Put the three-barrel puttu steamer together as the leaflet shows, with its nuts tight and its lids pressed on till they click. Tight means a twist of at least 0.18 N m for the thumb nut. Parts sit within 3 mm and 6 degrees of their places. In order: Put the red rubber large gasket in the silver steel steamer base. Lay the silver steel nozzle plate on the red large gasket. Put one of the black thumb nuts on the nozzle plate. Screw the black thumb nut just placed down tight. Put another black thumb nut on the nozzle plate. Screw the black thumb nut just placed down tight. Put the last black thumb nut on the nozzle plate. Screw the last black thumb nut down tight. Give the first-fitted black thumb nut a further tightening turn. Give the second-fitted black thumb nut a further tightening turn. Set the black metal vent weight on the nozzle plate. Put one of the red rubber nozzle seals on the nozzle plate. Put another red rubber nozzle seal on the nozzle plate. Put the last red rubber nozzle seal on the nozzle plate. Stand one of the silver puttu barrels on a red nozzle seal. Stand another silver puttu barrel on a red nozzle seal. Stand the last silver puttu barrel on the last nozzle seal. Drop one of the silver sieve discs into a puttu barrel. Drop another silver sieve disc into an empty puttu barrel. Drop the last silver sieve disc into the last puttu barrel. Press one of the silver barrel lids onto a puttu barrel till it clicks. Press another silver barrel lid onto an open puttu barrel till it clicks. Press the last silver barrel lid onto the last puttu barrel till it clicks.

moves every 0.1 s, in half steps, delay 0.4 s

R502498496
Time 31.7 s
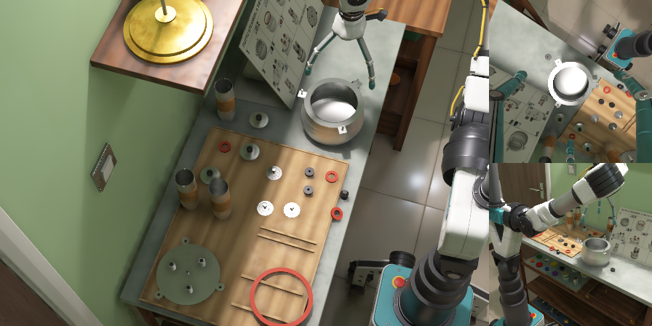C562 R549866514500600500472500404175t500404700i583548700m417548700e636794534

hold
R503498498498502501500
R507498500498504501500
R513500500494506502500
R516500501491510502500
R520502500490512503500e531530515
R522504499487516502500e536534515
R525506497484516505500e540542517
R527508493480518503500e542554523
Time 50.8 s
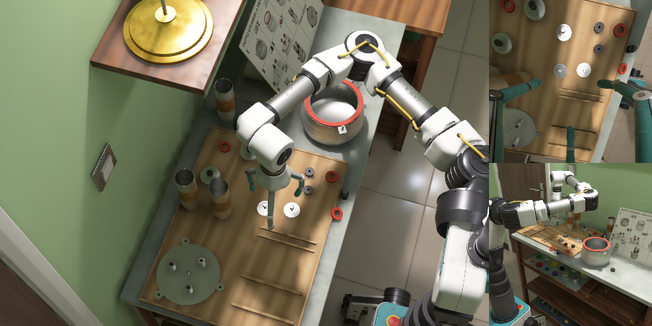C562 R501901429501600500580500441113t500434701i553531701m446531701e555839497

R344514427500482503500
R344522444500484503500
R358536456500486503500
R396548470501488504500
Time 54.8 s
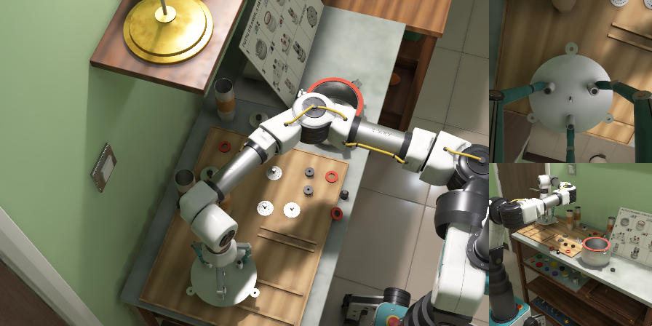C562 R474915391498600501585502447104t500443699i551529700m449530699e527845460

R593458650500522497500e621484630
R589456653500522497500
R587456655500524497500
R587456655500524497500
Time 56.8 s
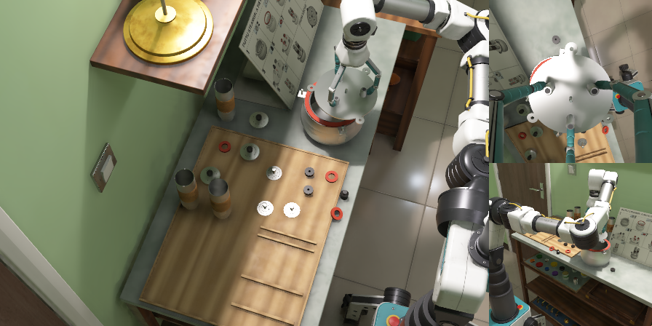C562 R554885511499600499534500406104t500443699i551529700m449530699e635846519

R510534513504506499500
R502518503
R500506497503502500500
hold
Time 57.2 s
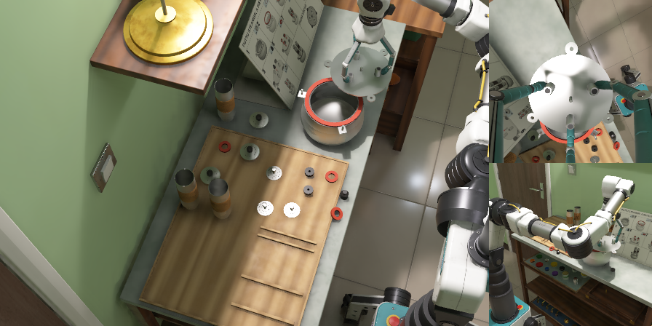C562 R566892530500600499522499403104t500443699i551529700m449530699e648850516

hold
hold
hold
Ri472485497m528484497
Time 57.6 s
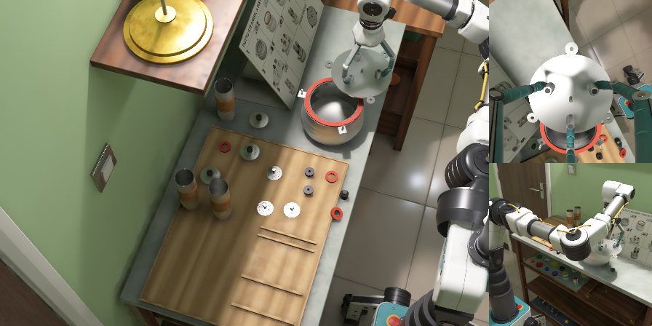C562 R566895531500600501521501402103t500443699i551529700m449530699e649850516

R501492494
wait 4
R490494487
R477494475
R453494453
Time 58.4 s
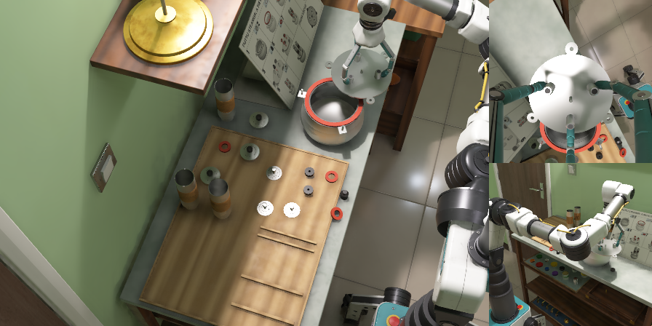C562 R566895531500600501521501402103t500443699i551529700m449530699e649850516

R434494437
R420494425
R417496422499498498500
R433504433
R454514452
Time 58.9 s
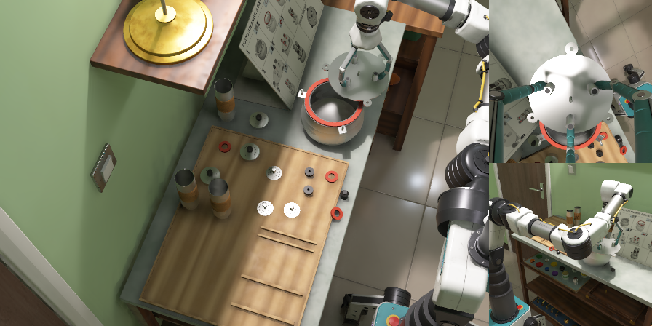C562 R562895528500600501521501402103t500443699i551529700m449530699e646850516

R477520472
R492520486
R498514494
R500508497
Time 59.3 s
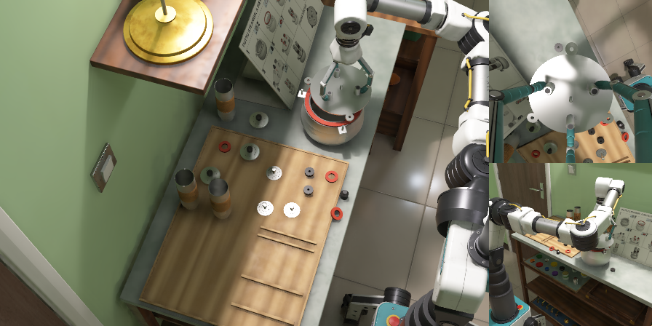C562 R549895516501600501522500402103t500443699i551529700m449530699e634847519

R500502497
hold
hold
R500510497i471486497m528485497
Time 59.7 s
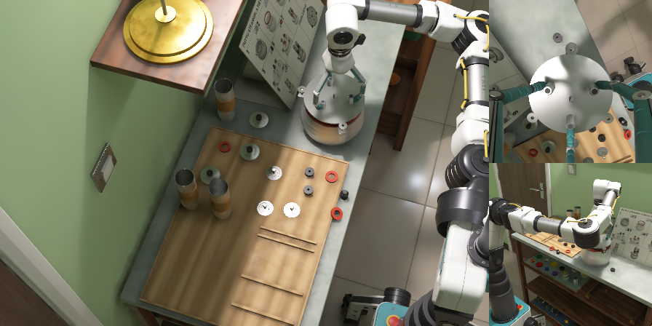C562 R546899513501600500522500402103t500443699i551529700m449530699e631847520

R499518496
R499522496
R499516496501500502500
hold
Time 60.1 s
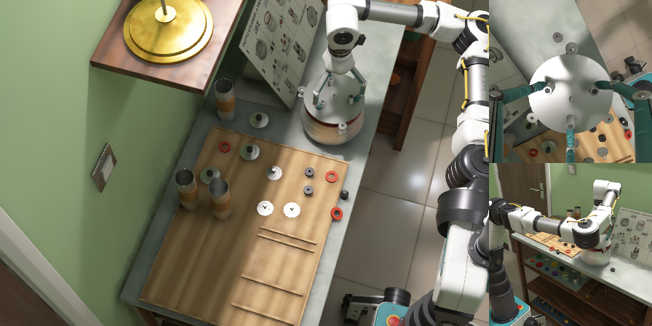C562 R546899513501600500522500402103t500443699i551529700m449530699e631847520

hold
hold
R499498496
R499488496
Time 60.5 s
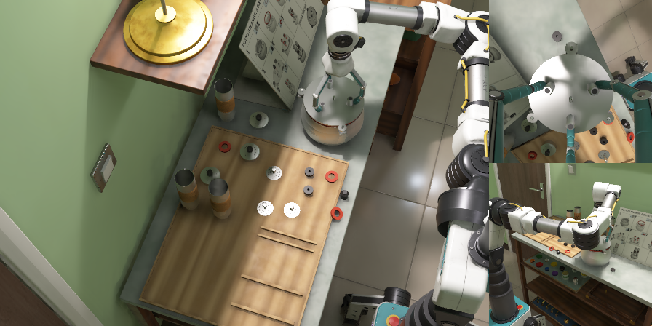C562 R546902513500600500522500402103t500442699i551529700m450530699e632848520

R499484496
R499482496
hold
hold
hold
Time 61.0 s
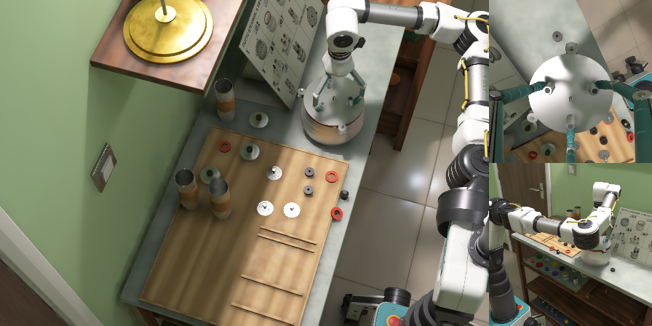C562 R546902513500600500521500402103t500443699i551529700m450530699e632848520

hold
R502500496
R502506496t500520499i470488497m527484498
R503512498
R500512497
hold
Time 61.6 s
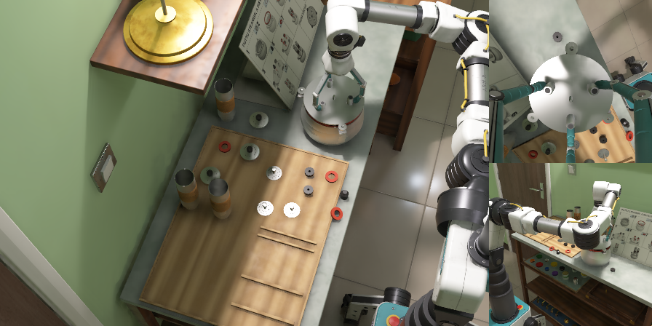C562 R546901513501600500521500402103t500443699i551529700m450530699e631848520

hold
hold
R500496497
R500488497
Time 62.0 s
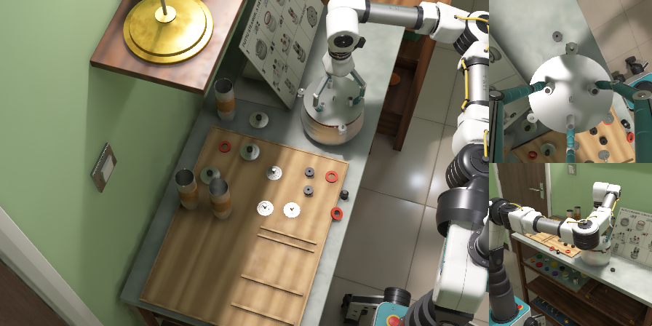C562 R546902513500600500522500402104t500443699i551529700m449530699e632848520

R500484497
R500482497
hold
hold
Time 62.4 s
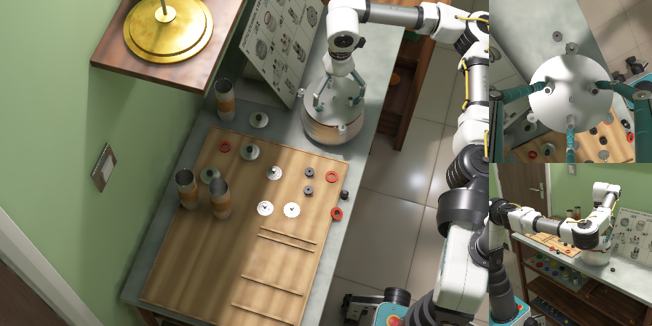C562 R546902513500600500522500402104t500443699i551529700m449530699e632848520

hold
hold
R502500496
R503508498498500501500i471486497m529484497
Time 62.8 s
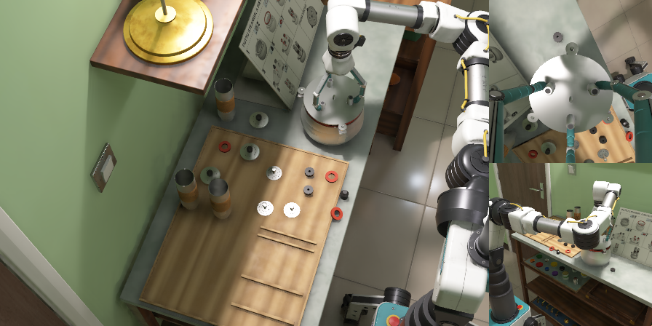C562 R546901514500600501522500402104t500443699i550530700m449530700e632848520

R503512498
R503510498
R502504496
hold
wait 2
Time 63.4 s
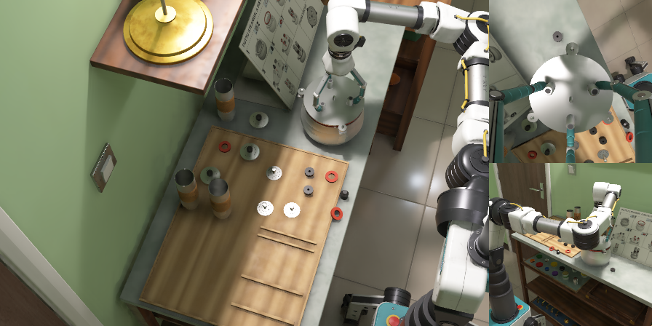C562 R546902514500600500522500402103t500443699i550530700m449530700e632848520

R500490497m529486497
R500482497
R500476497
R502476496
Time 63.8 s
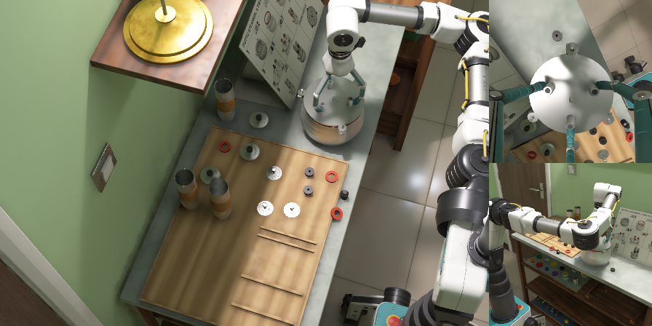C562 R546903514500600499522499402103t500443699i550530700m449530700e633848520

hold
hold
hold
hold
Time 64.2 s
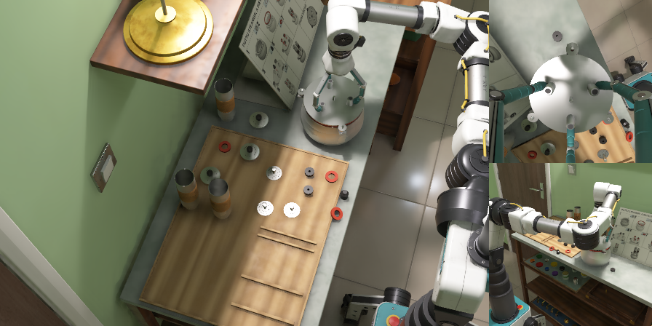C562 R546901514500600499522499402103t500443699i550530700m449530700e632848520

R502502496502500499500
R502510496
R502514496
R502512499
hold
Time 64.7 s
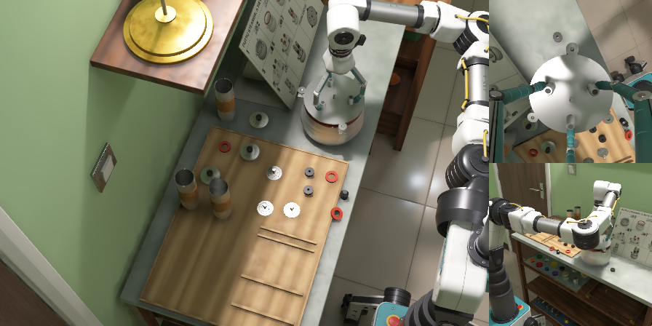C562 R546900514500600500522500402103t500443699i550530700m449530700e632848520

hold
hold
R503492498
R503484498
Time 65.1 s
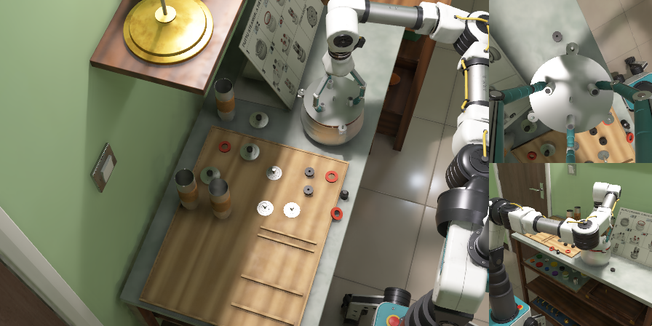C562 R546902514501600500522500402103t500443699i550530700m449530700e632848520

R503480498
R502478496
R501482494501500502500m530486497
hold
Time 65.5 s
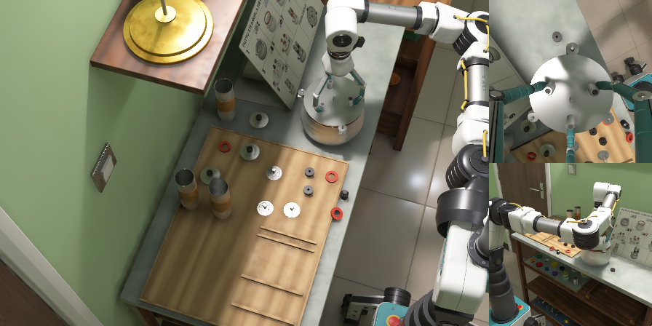C562 R546902514501600500522500402103t500443699i550530700m449530700e632848520

R500492497
hold
hold
hold
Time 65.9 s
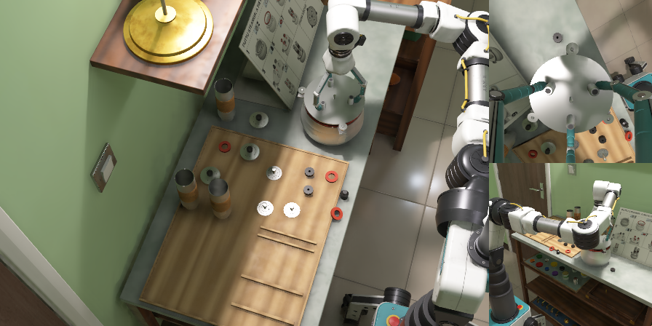C562 R546900514500600500522500402103t500443699i550530700m449530700e632848520

R502498496
R502502496
R502504496
R502502499
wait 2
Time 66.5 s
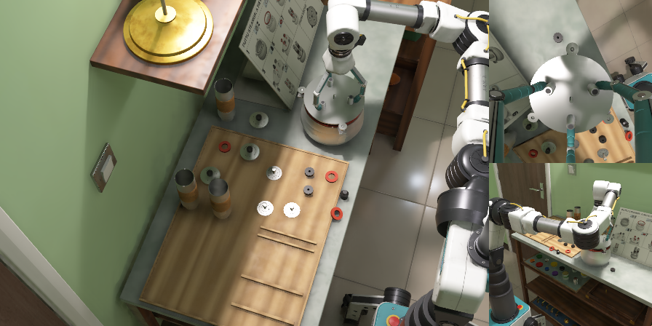C562 R546900514500600500522500402103t500444699i550530700m449530700e632848520

R502496496
hold
hold
hold
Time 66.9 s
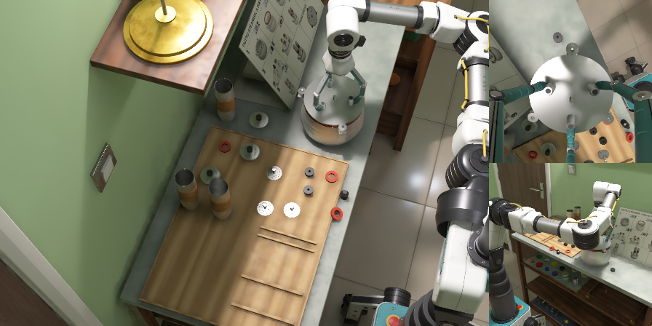C562 R546901514500600500522500402103t500444699i550530700m449530700e632848520

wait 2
R500496497
R500498497
R500500497m530487497
R502502496
R502502496
R502504496
hold
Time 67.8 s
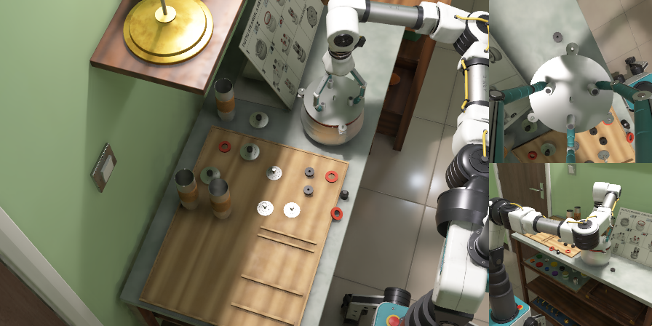C562 R546902514500600500522500402103t500444699i550530700m449530700e632848520

hold
hold
Rt500509500i486493499m515493499
Rt500501500i500500501m500500501
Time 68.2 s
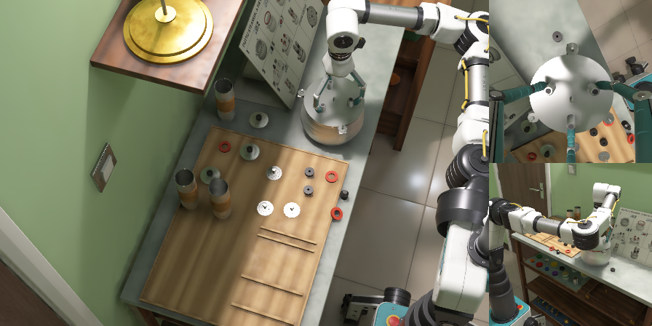C562 R546903514500600501522500402103t500444699i551530700m449531700e632848520

Rt500499500i501501500m499501500
Rt500498500i501501500m499501500
Rt500498500i501501500m499501500
Rt500498500i502501500m498501500
Rt500491500i507503500m493503500
Rt500490500
Rt500493500m496501500
hold
R500490497
R500476497
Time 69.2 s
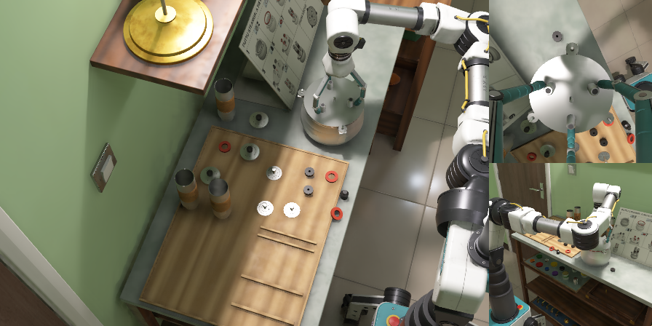C562 R546903514500600500522500402114t500438699i555533700m445533700e632848520

R506454501500492500500
R512430506500478500500
R532420526500456500500t500506500i496498500m504497500
R560420555500434500500t500512500i491495500m509495500
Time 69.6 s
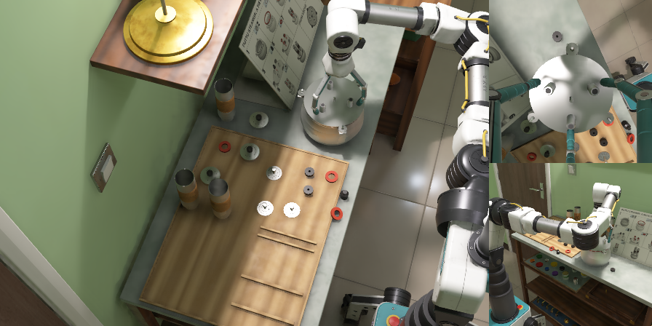C562 R546902514500600500522500402125t500431699i560535700m440535700e632848520

R589440583500418500500t500512500i491494500m510494500
R608466602500410500500t500512500i491494500m510494500e583514484
R605504609500406500500t500512500i490494500m510494500e583522481
R590544608502406499500t500512500i490495500m510494500e575522480
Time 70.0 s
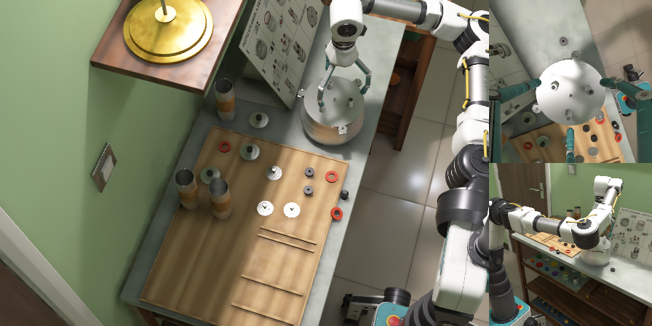C562 R548892516500600500537500407119t500435699i558533700m443533700e632847520

R554586590502406499500t500512500i490494500m510494500e554520485
R514620562502406499500t500512500i490494500m510494500
R483638535502408499500t500512500i490494500m511494500
R471640519503412500500t500512500i489494500m511494500
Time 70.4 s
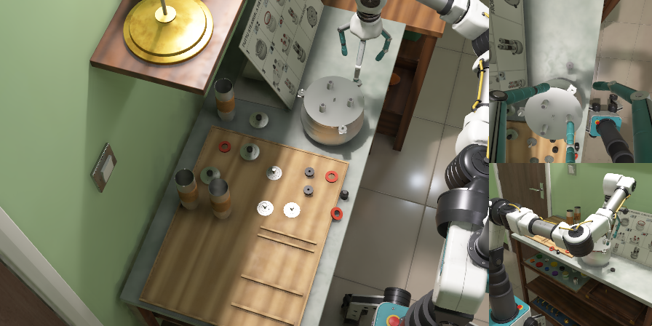C562 R565888533499600500577500437087t500452699i545526700m456525700e644849517

R478620507501426502500t500505500i489494500m511494500
R488592501501444502500t500505500i495497500m505497500
R494560499501464502500i495497500m504498500
R498536497501478502500t500506499i494496498m506497498
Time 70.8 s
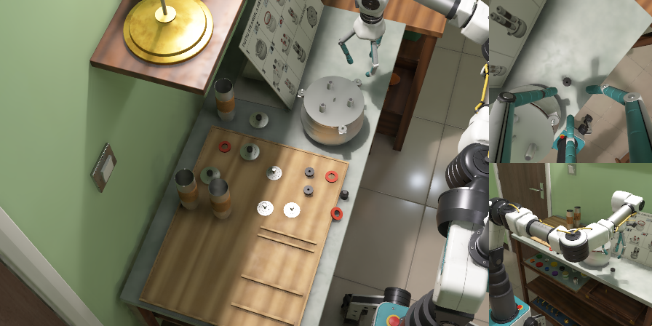C562 R567908544501600500599499485058t500467699i532518700m469518700e650851515

R500516497t500501500i497499500m502499500
R502506496
Rm498501501
R500498497
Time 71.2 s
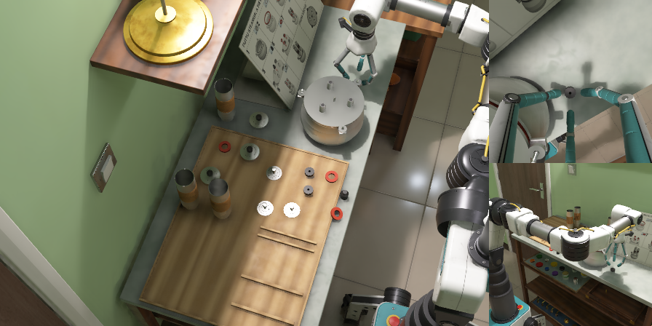C562 R565923545501600500599499516040t500474699i524513700m477513700e649851515

hold
hold
R502510496
R502524496498498501500
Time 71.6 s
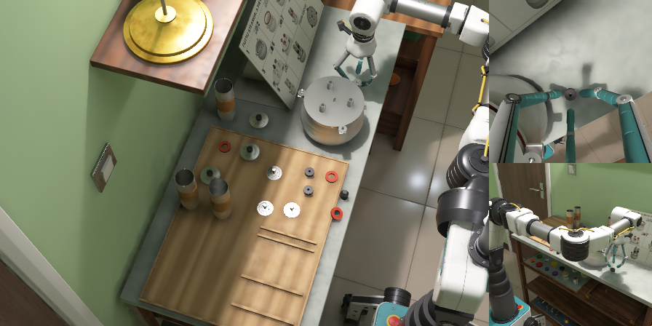C562 R565925545500600500598500519037t500475699i522513700m479513700e650851515

R505536496
R503536498
R503526498
R500518497t500503500i497498500m503498500
Rt500508500i492495500m507495500
R500504497t500512500i490494500m510494500
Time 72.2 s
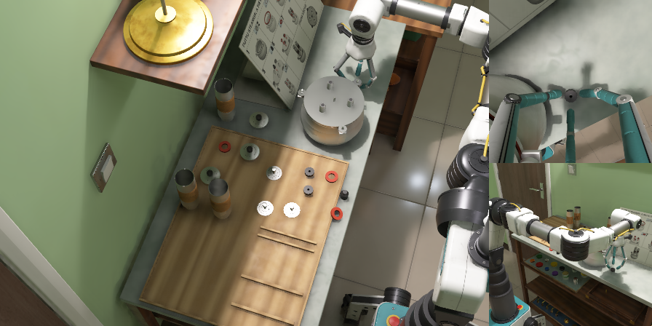C562 R565929544500600500598500520037t500475699i522513700m479513700e650851515

Rt500503499i495497498m505497498
R502500496t500506497i491494496m510495496
Rt500510496i485491494m514492494
Ri486492495
